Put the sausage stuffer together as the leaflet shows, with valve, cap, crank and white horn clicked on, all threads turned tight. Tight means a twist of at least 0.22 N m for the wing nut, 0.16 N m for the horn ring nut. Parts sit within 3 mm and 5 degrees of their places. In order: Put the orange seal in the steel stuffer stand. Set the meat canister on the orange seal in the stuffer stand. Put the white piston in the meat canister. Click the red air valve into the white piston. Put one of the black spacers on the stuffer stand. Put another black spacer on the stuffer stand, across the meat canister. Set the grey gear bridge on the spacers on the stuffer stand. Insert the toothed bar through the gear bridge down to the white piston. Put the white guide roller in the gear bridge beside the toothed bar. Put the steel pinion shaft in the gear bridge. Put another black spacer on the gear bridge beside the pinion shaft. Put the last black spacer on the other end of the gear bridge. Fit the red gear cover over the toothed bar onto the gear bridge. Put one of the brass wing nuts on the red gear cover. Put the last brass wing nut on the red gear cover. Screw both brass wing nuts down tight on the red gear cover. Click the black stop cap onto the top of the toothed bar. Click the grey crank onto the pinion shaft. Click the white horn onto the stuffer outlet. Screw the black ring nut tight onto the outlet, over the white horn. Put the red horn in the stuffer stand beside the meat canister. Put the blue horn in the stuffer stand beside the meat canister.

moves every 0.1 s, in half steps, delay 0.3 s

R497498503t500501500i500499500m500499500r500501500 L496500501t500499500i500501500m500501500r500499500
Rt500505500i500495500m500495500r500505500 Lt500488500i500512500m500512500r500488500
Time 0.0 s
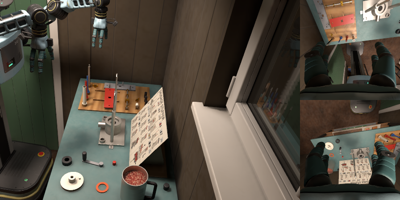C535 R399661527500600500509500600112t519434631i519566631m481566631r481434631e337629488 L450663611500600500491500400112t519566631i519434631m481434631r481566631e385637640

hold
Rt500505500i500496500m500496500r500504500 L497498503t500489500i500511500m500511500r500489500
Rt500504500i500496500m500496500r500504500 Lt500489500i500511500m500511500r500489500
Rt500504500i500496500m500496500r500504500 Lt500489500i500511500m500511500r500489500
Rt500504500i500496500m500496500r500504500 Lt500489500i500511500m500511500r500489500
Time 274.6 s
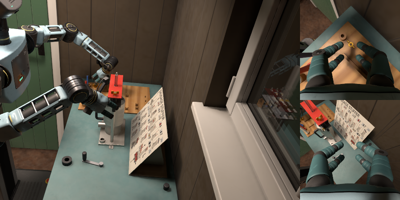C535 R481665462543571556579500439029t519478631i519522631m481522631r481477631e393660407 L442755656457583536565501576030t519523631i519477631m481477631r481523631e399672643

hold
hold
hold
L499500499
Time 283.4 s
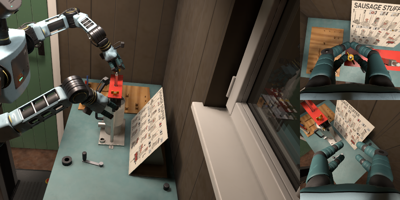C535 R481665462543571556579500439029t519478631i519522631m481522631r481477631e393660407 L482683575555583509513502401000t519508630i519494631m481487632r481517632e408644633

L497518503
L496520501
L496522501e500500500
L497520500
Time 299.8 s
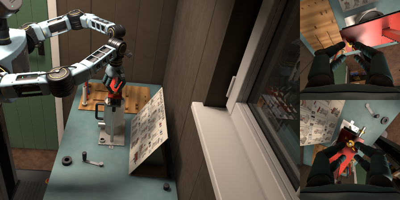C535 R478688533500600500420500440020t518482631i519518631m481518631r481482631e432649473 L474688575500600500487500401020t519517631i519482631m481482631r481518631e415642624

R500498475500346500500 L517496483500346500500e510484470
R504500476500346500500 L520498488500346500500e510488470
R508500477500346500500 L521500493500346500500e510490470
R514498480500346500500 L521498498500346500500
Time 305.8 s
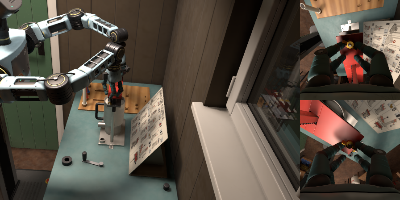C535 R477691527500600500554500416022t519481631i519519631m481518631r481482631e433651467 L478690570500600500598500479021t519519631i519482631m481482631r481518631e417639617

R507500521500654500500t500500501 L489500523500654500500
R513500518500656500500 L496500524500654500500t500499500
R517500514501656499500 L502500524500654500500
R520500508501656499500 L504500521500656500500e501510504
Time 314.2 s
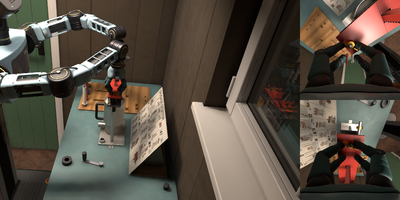C535 R481691534499600500400499492022t519481632i519520632m481518631r481482631e432651477 L476691578500600500436500423021t518519631i519482631m481482631r481518631e415643624

R479476479500346500500i500501500 L495474473500346500500t501500500
R484480476499346501500i500501500 L503480475500346500500e508478474
R488486475500346500500 L508486474500346500500e510478470
R494492475500346500500 L513492479500346500500e510480470
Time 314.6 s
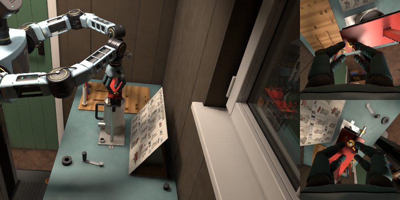C535 R479689534501600500420501439020t519482631i519518631m481518631r481482631e432650474 L474689576500600500487500401020t518518631i519482632m481482631r481518631e415641623

R498496473500346500500 L514496483500346500500
R504498476500346500500 L518498487500346500500
R508500477500346500500 L521498493500346500500
R514500480500346500500 L523498497500346500500
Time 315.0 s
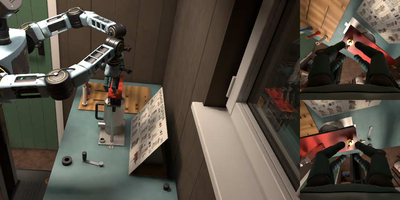C535 R477686530500600500497500400021t519481631i519519631m481518631r481482631e433649469 L476686572500600500569500428020t519518631i519482632m481482631r481518631e416637619

R518500484499344499500 L521500504500346500500
R520500488499346499500 L518500510500346500500e505488477
R521500496499344499500 L516500515500346500500
R516508498500372500500 L511508514500372500500
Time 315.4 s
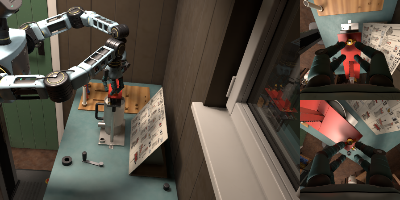C535 R478686526500600500576500434021t519481631i519519631m481518631r481482631e433649467 L480686570500600500600500508020t519518631i519482632m481482631r481518631e417636615

R508522500500420500500 L506522508500418500500
R499530499500490500500 L497530500500490500500
R487528499500562500500 L490526490501562499500
R479518499500614500500 L484516485501616499500
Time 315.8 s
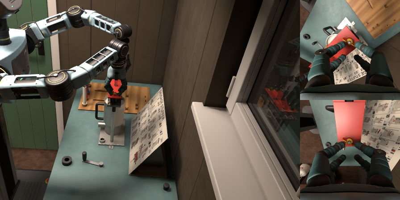C535 R482686525500600500599500515021t519481631i519519631m481518631r481482631e433649469 L483686572500600500559500581020t519518631i519482632m481482631r481518631e417634613

R473508502500642500500t499500500 L479506485500642500500
R475502509500652500500 L474502489500652500500i500500499
R478500514500654500500 L473502496500654500500
R482500519500656500500i500499500e501510507 L473502502500654500500e493508518
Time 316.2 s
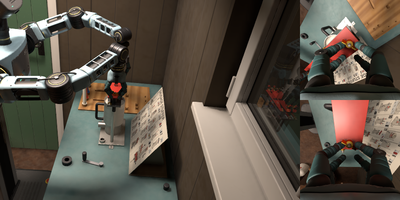C535 R481691525500600500600500499022t519481631i519519631m481518631r481482631e433652467 L482691571500600500571500570021t519518631i519481632m481482631r481518631e418636614

R485500521500656500500 L473500507500654500500t499500500
R489500523500656500500 L476500513500654500500
R495500526500654500500t501501500 L480500517500654500500
R500500525500654500500 L485500521500654500500
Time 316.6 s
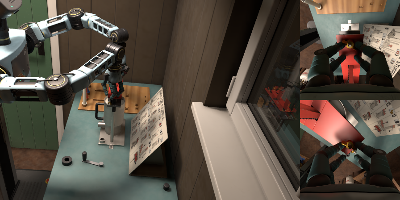C535 R478691527500600500563500422022t518481631i519519631m481518631r481482631e433652466 L479691570500600500599500490021t519519631i519482631m481482631r481518631e417638617

R507500524500654500500 L487500521500656500500
R512500520500654500500 L493500524500656500500t500499499e495512517
R516500515500656500500t501500501 L497500525500654500500i500500501
R517500511500656500500 L503498523500654500500
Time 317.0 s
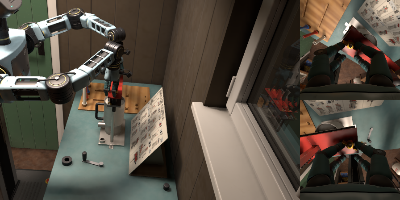C535 R477691531500600500479500402021t518482631i519519631m481518631r481482631e433653470 L475691572500600500555500417021t518519631i519481631m481482631r481518631e416640621

R520500508500654500500 L507498521500654500500t501499500
R517500503500628500500 L507500515500628500500
R510500501501580499500i500498500 L504500510500582500500t500498500
Rt499499499
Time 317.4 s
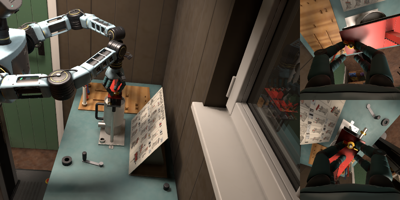C535 R479691534500600500411500455022t519482632i519519631m481518631r481482631e433652475 L475691576500600500470500405022t518519631i519481631m481482631r481518631e415642624

hold
hold
hold
R489496500499450499500 L493494496500450500500
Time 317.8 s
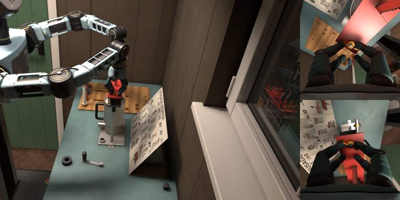C535 R482691534500600501400500510022t519482632i519519631m481518631r481482631e433652477 L476691578500600500423500436022t519519631i519481632m481482631r481518631e415644625

R480490497499402499500 L487490487500400500500e499484493
R476482493499364499500i500498499 L486482480500362500500
R474476489500350500500i500499500 L487478476500350500500
R476476482500346500500i500501500 L494474475500346500500
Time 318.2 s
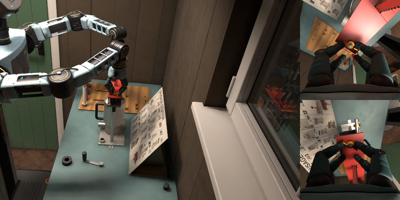C535 R482691534500600501400500505022t518481631i519519631m481518631r481482631e433652477 L476691578500600500426500433021t519518631i519481632m481482631r481518631e415644625

R481478479500346500500i500501500 L500476475500346500500t500501500
R487484476500346500500 L505482474500346500500t500501500e510476470
R491490475500346500500 L510490476500346500500
R495494473500346500500 L514494480500346500500
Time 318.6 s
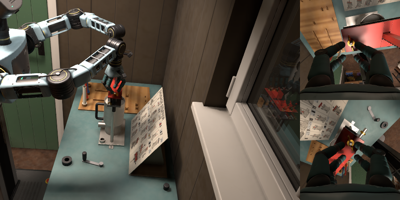C535 R478688533500600500428501431021t518481631i519518631m481518631r481482631e433651473 L474688575500600500498500400020t519518631i519481632m481482631r481518631e415640623

R501498473500346500500 L518498484500346500500
R507498476499346499500 L521498490500346500500
R513500479499346499500 L521500496500346500500
R515500484499346499500 L521498501500346500500
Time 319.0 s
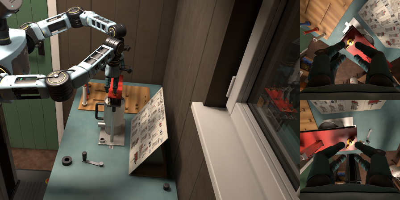C535 R477686529500600501508501400022t518481631i519519631m481518631r481482631e433650469 L476686571500600500576500436021t519519631i519481632m481482631r481518631e416637619

R518500487500346500500 L520498505500346500500e507488476
R518500493500344500500 L517500511500344500500e503486480
R520502497500352500500 L514502514500352500500
R513516498499394499500 L509516511500394500500
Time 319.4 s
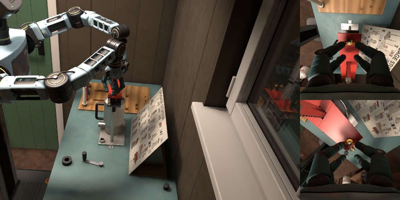C535 R479686526500600500582500443022t518481631i519519631m481518631r481482631e433650467 L480686570500600500598500519021t519519631i519481632m481482631r481518631e417636615

R506528500499450499500 L503528506500452500500
R493530499500524500500 L494530497500530500500
R483522497500584500500 L487522487501592499500
R476510499500624500500 L479510485501632499500
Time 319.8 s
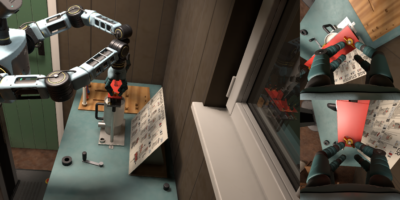C535 R482687525500600500598500522022t518481631i519519631m481518631r481482631e433650469 L483687572500600500553501585021t519519631i519481632m481482631r481518631e417634613

R475504503500640500500 L474504486501648499500i500500499
R476500507500644500500t500501500 L473500493500652500500
R479500513500644500500 L473500499500654500500i500500499
R482500519500644500500 L473500505500654500500e496510518
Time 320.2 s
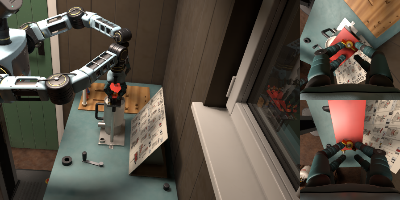C535 R481691525500600500600500491022t518481631i519519631m481518631r481482631e433652467 L482691571500600500578500562022t519519631i519481632m481482631r481518631e418636614

R486500520500644500500 L475500509500656500500e492506520
R490500521500644500500 L478500514500654500500
R495500523500644500500t501501500 L482500519500654500500
R500500523500644500500 L486500523500654500500
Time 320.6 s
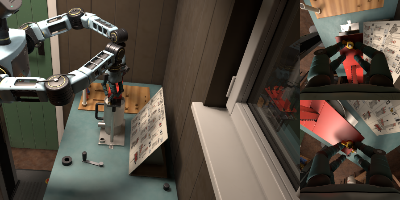C535 R478691527500600500561500421022t518481631i519519631m481518631r481482631e433653467 L478691570500600500598500479022t519519631i519481631m481482631r481518631e417638617

R506500523500644500500i500499500 L490500524500654500500i500501501
R509500520500644500500 L496498524500656500500
R511500517500636500500t500499501 L499500524500656500500t500499500
R507500510501598499500 L506500523500656500500e500512506
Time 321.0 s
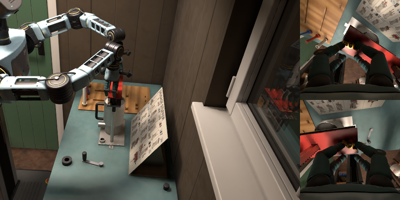C535 R477691530500600500483500401021t519482631i519519631m481518631r481482631e433652470 L475691573500600500545500411022t519519631i519481631m481482631r481518631e415640622

R504500504501554499500i500498500 L509500520500646500500e503508500
L507498513500604500500t500498500
L501500507500558500500
Li500500499
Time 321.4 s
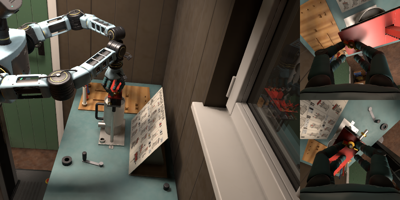C535 R479691533500600500420500441022t519482632i519520631m481518631r481482631e433652474 L475691577500600499459500409022t519519631i519482632m481482631r481518631e415643625

Rt500500499
Ri500497499
Lt499499499
hold
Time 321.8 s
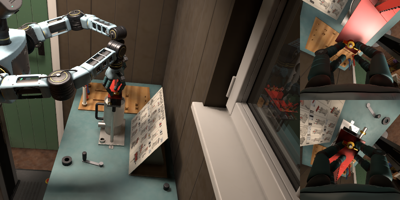C535 R479691534500600501415500448022t519481632i519519632m481518631r481482631e433652474 L476691578500600499423499437021t519519631i519482632m481482631r481518631e415643625

Rt500501500
R497500503
hold
hold
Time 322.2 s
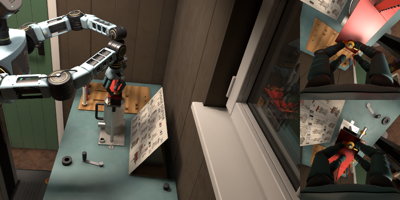C535 R479692534500600501415500448022t519481631i519519631m481518631r481482631e433652474 L476691578500600499422499437021t519518631i519482631m481482631r481518631e415643625

hold
R501498504500536500500 L491494494501450499500
R506498506500574500500 L487490487500400500500t499499500
R511498506500602500500 L487482482500362500500
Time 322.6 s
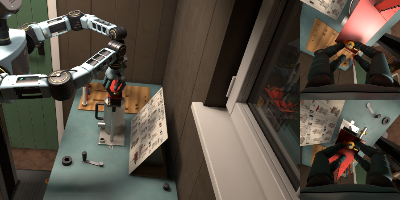C535 R479692534500600501415500448022t518482631i519519631m481518631r481482631e433652474 L476692578500600499422499437021t519518631i519482631m481482631r481518631e415643625

R513500504500606500500i500497499 L488478477500350500500t500500501
R509500503500578500500 L493476476501346501500e505476477
L498476476500346500500t501501500e508476474
Re500506508 L505482477500346500500e508476472
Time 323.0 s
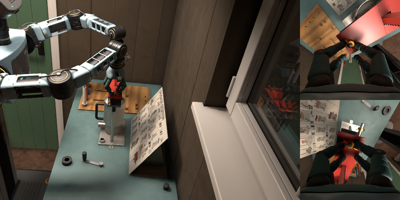C535 R480692534500600500403500477021t518482631i519519631m481518631r481482631e433652476 L475690577500600500456500410020t518518631i519482631m481482631r481518631e414642624

R499498501 L511488480500346500500e510482470
L514496483500344500500e511484469
L518498487500344500500
L520498491500346500500
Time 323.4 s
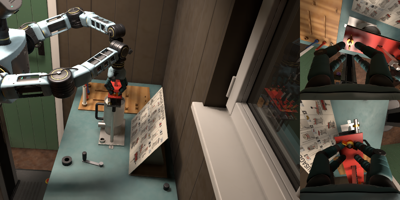C535 R481692534500600500400500510021t518481631i519518631m481518631r481482631e432652477 L475687573500600500541500409021t518518631i519482631m481482631r481518631e415638621

Ri500498500 L521500496500346500500
L520500503500346500500
L520500508500346500500
L520500514500346500500e503488480
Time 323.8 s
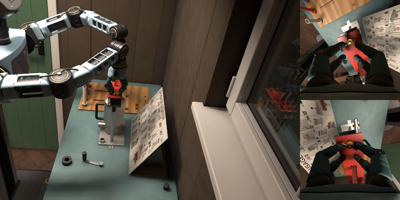C535 R482692534500600500401500510021t518481631i519518631m481518631r481482631e433652477 L478686570500600500597500475021t519519631i519482631m481482631r481518631e417636616

L516502515500354500500
L510516513501394499500
L501528507501450499500
L494530497500526500500
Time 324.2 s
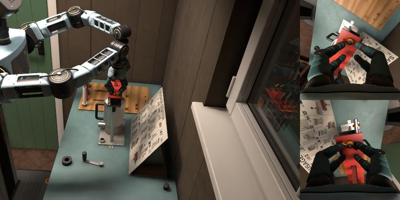C535 R482692534500600500401500510021t518481631i519518631m481518631r481482631e433652477 L482686571499600500580501559021t519519631i519482631m481482631r481518631e418634613

L487522490500588500500
L483512489500628500500
L477504489499644499500
Rt501500500 L476500493499648499500
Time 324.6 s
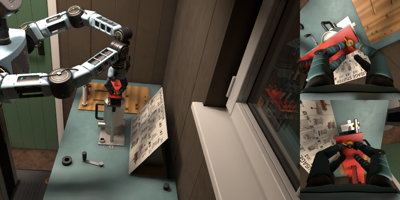C535 R482692534500600500401500510021t518481631i519518631m481518631r481482631e433652477 L483690572500600500552500586021t519519631i519482631m481482631r481518631e418634613

L475500497500642500500
L482500502500602500500i500500501
L489500503500556500500
Ri500499499
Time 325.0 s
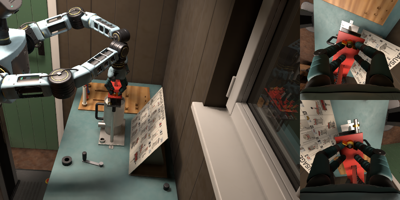C535 R482692534500600500401500510021t519481631i519518631m481518631r481482631e433652477 L480691570500600500597500526022t519519631i519481631m481482631r481518631e418637615

Rt500501500 Lt499499500i500501500
hold
hold
R490494502500452500500 L493500504500534500500
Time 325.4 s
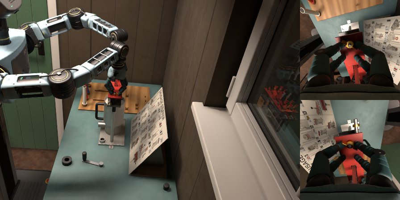C535 R482692534500600500401500510021t519481631i519518631m481518631r481482631e433652477 L478691570500600500598500482022t519519631i519481631m481482631r481518631e417638617

R482490499500402500500 L487500507500568500500e496502507
R476482496500364500500 L485500510500594500500e493504513
R474478492500352500500 L483500511500598500500t499498500e494506514
R479476487500348500500i500501501 L487500510500572500500i500501500
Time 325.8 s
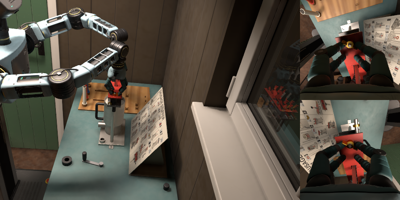C535 R481692534500600500400500505021t519482631i519519631m481518631r481482631e433652477 L478691570500600500598500478022t519519631i519481631m481482631r481518631e417638617

R483478483499346499500 L493500507500542500500
R487484479499346499500
R491490475500346500500
R497494475500346500500 Lt499496499i500502499
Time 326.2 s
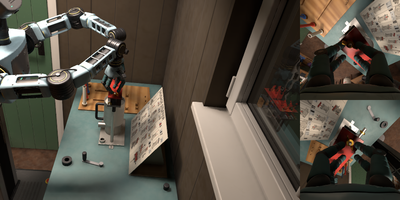C535 R478688533500600500427500431020t519482631i519518631m481518631r481482631e433651474 L476691571500600500575500434023t519520632i519481631m481482631r481518631e416638620

R501498476500346500500
R507498479500344500500
R511500480500346500500 Lt498496499
R515500484500346500500
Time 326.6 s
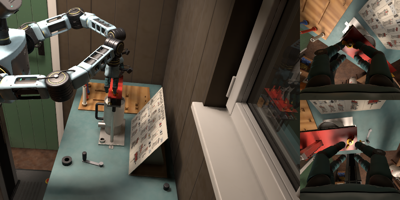C535 R477686529500600500508500400021t519482631i519519631m481518631r481482631e433651469 L476691571500600500570500429023t519520632i519481631m481482631r481518631e416639620

R520500488499346499500 Lt498495498
R521500496499344499500
R520502500499352499500
R513516501500394500500
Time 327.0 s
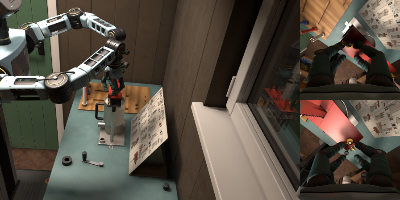C535 R478686526500600501582500443021t519482631i519519631m481518631r481482631e433651467 L476691571500600500570500429023t519520632i519481631m481482631r481518631e416639620

R504528501500448500500
R494530500500518500500
R486522500500570500500 Li500503499
R482512502500602500500
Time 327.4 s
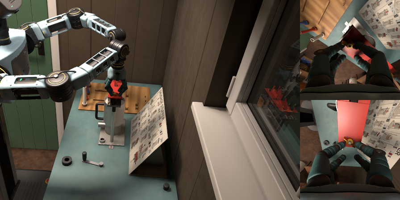C535 R482687525500600500598500522021t519482631i519519631m481518631r481482631e433650469 L476691571500600500570500429022t519519631i519481631m481482631r481518631e416639620

R480504503500614500500 Lt498495499
R479500507500618500500
R480500509500614500500
R486500509500582500500
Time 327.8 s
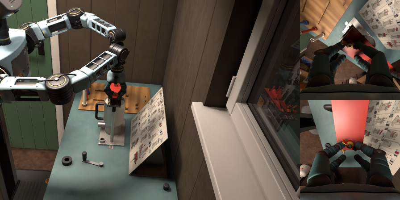C535 R481691525500600500600500498021t519482631i519519631m481518631r481482631e433653467 L476691571500600500570500429022t519519631i519481631m481482631r481518631e416639620

Ri500498499 Lt498494498i500504500
R496500504500518500500
hold
Li500504499
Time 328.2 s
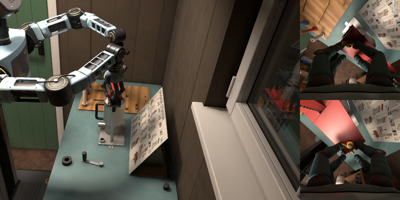C535 R478691526500600500580500440023t518481631i519520632m481518631r481482631e433653466 L476691571500600500570500429022t518519631i519481631m481482631r481518631e416639620

R499500501i500497499
R497500503500520500500t501500499 L496500507500520500500
R493500507500552500500i500496499 L493500510500552500500t499494498
R489500511500582500500 L490500516500582500500
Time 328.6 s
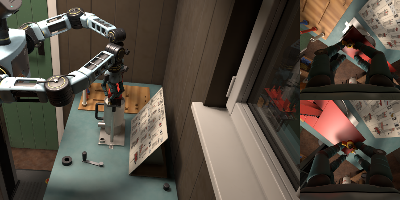C535 R478692526500600501575500434023t518481631i519520631m481518631r481482631e433653466 L476691571500600500570500429022t518519631i519481632m481482631r481518631e416639620

R490500516500598500500 L490500518499600499500
R492498514500586500500t502501500i500496499 L493500518499588499500
R493498510500556500500t501503499i500493498m500494498r500505498 L496500513500558500500t498493498
R496500507499528501500t501508497i500486495m500487495r500513495 Li500505498
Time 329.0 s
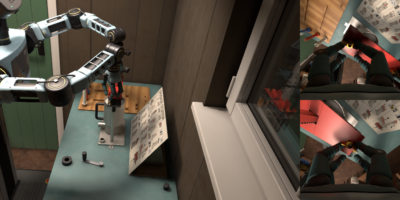C535 R477692527500600501559500419023t518481631i519520631m481518631r481482631e433653466 L475691572500600500553500415022t519519631i519481631m481482631r481518631e416639621

Rt501512496i500480492m500481492r500519493 Lt497492498
Ri500481493m500487495r500514495
R496498501500504500500t502509497i500483494m500495498r500505498 L499500504500506500500
Rt502507499i500487496m500501501r500499501 Lt496491498
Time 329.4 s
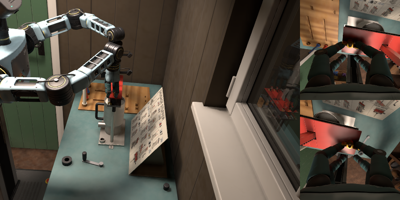C535 R477692528500600501526500403023t517481630i519520631m481514630r481486629e433653467 L474691574500600500519500402023t520520631i519481631m481482631r481518631e415641623

Rt502505499i500490497m500503501r500496501 Lt496491497
R497498500500498500500t502503499i500493498m500506502r500494502 L499500504500500500500
R497498497500474500500t502503499i500494498m500506502r500494502 L500500500500476500500
R499496493500448500500t502502500i500495499m500506502r500494502 L501498496500450500500
